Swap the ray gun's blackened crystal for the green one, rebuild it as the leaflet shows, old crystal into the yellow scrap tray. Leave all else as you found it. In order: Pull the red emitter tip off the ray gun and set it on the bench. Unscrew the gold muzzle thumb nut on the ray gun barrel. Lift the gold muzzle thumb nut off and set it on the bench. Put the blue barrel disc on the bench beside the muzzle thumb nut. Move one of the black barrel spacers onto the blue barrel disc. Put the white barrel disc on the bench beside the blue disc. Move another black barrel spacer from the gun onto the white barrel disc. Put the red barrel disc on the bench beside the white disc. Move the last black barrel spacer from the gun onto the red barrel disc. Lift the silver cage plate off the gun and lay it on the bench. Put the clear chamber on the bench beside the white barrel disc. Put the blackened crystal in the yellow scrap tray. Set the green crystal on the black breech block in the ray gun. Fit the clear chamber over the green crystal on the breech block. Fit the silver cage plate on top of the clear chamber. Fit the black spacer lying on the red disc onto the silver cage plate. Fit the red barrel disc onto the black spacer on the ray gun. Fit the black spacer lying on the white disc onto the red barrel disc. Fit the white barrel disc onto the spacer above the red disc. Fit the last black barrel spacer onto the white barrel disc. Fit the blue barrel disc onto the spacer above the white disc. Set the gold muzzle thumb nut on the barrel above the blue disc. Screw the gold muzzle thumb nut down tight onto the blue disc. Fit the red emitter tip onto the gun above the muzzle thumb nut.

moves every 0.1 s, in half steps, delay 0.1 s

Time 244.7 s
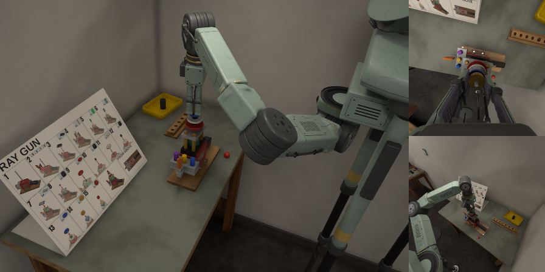C537 R498632464500600500517500598030e536602388

hold
R500500500500496500510
hold
hold
hold
hold
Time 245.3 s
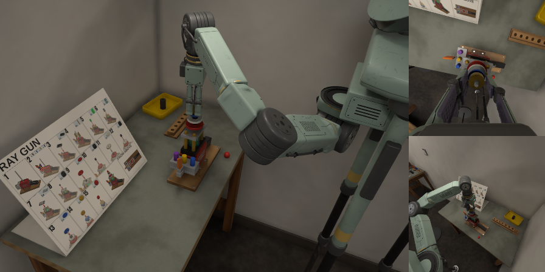C537 R498632464500600500516500599040e536602388

hold
R500486500
R502470500
R506454503
R515450511
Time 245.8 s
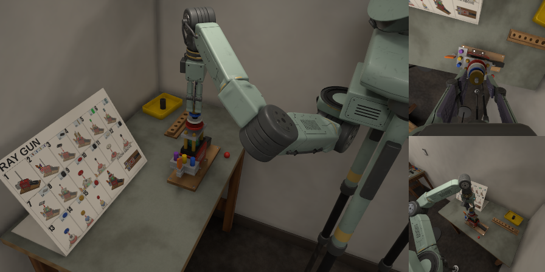C537 R498626464500600500515500599040e537599390

R538466525500502500500
R558484537
R573500545500502500500
R579512549500502498500e501482512
R575534547500504498500e499490510
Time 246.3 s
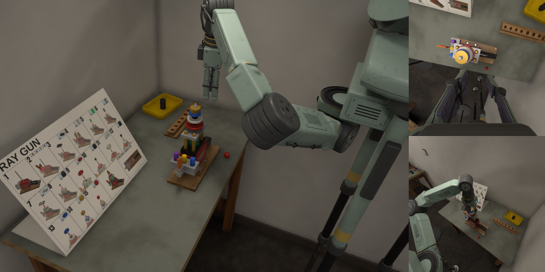C537 R514623474500600500517500599040e537593393

R568554542500504500497
R562568538500504500497
R553572533502504498497
R534582523
R515592511e486530495
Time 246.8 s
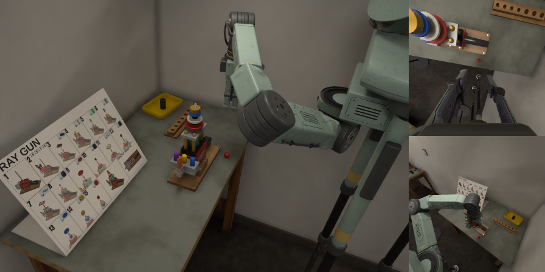C537 R529640483500600500520500598037e534596395

R506600501e489532493
R502600500
R500602500
R500600500
R502602500
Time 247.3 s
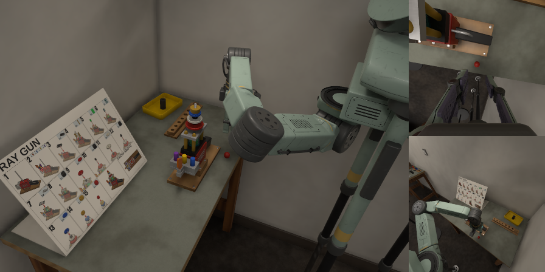C537 R529668483501600500520500598037e530607393

R500596500
R500580500
R500560500
R502534500
R500514500
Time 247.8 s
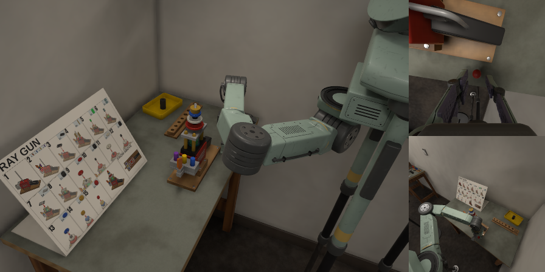C537 R529687484501600500520500598037e527615394

R500504498
hold
R500500500
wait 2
R500510500500502500500
R500520498500502500497
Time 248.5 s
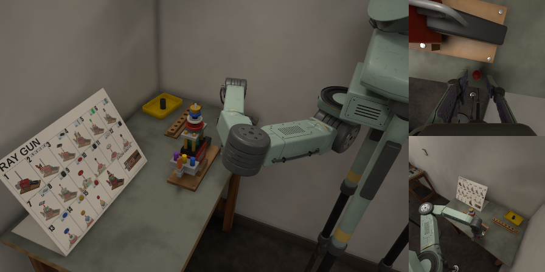C537 R529688483501600500520500598037e527616394

R500526498500502502500
R500526500500502502491
R500518500
R500510500
hold
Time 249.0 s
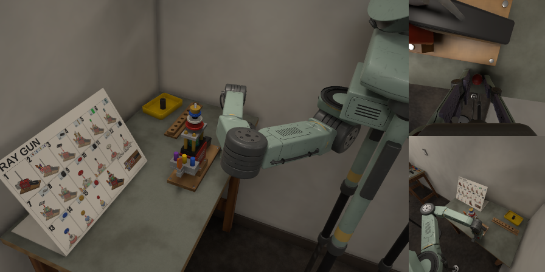C537 R529694483500600500522500598028e526618394

hold
R500500500500500500481
hold
hold
hold
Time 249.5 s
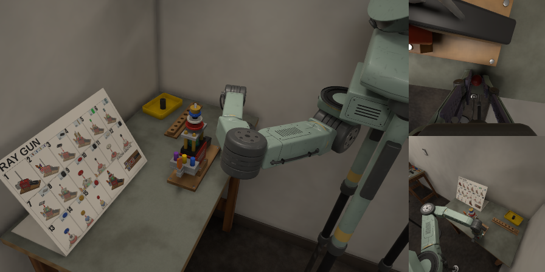C537 R529694483500600500522500598021e526618394

hold
hold
hold
hold
R500484500
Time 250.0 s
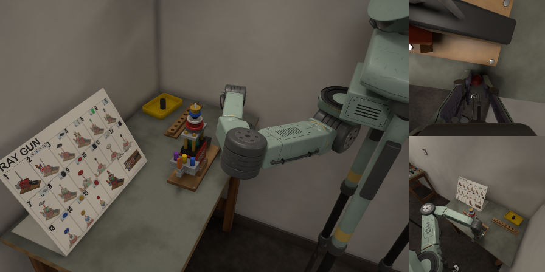C537 R529694483500600500522500598021e526618394

R500466500
R500436500
R500414500
R500400500
R500396500
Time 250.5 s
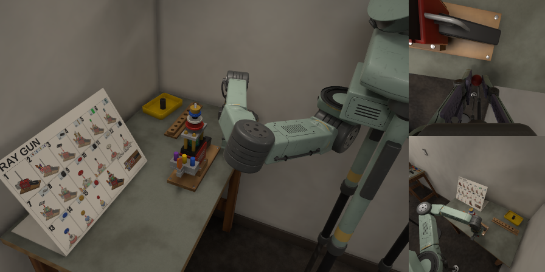C537 R529676483499600500522500598021e529610393

R500396500
R498394500
R500394500
R498394500e517454508
R496398498
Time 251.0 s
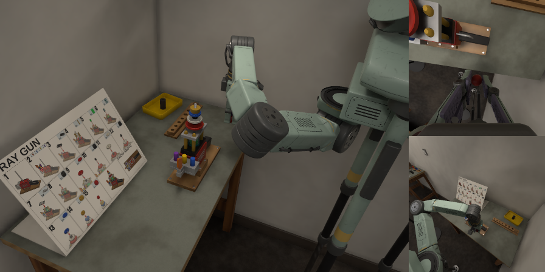C537 R529648483499600501522500598021e534599393

R487402493
R468414481
R449422471
R438430462e512488495
R432440458e510490495
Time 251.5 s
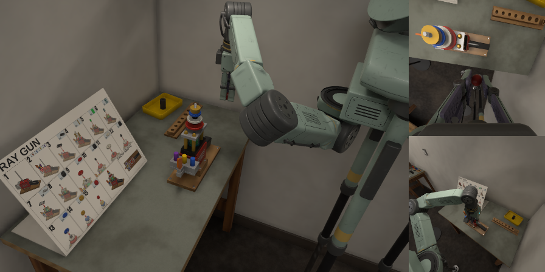C537 R520625477500600501522499598021e537593393

R423460453e503502494
R415482450e499514492
R419498453e497516492
R434508460
R457516474
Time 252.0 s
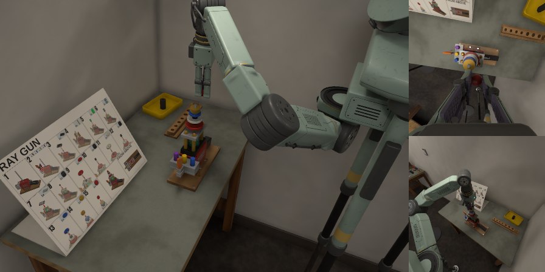C537 R500620466500600501522499598021e537596392

R479522488
R492516497
R498506498
hold
hold
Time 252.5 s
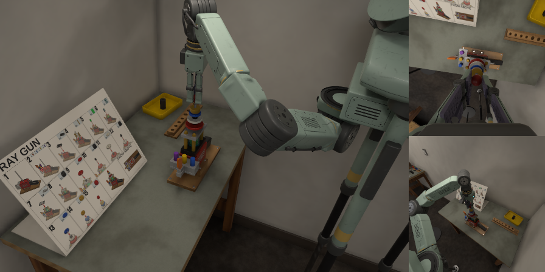C537 R498623464500600500522500598021e536598391

R500506500
R502510502
R502510500
R500510500
R500508500
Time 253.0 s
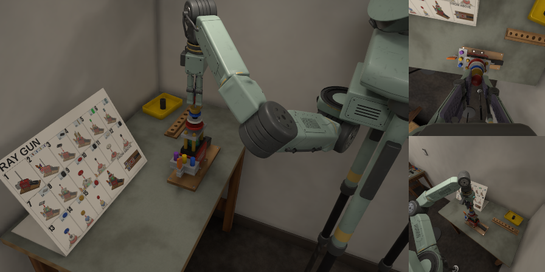C537 R498625464500600500522500598021e536599390

R500506500
R500504500
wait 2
R500508500
R500512500
R500516500
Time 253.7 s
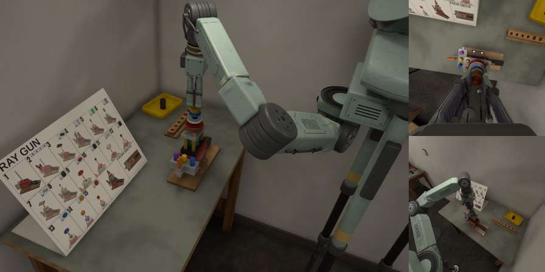C537 R498626464499600500522500598021e536600390

R500520500
R498524500
R498526500
hold
hold
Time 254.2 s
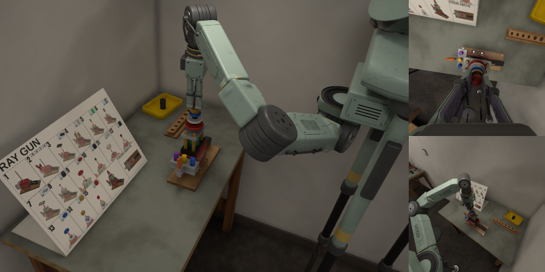C537 R498627464499600501522500598021e536601389

R500512500
R500506500
R500502500
R500498500
R500496500
hold
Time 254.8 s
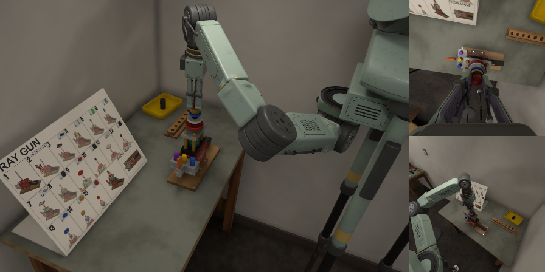C537 R498627464500600500522500598021e536601389

hold
R500500500
hold
hold
hold
R500500500500500500511
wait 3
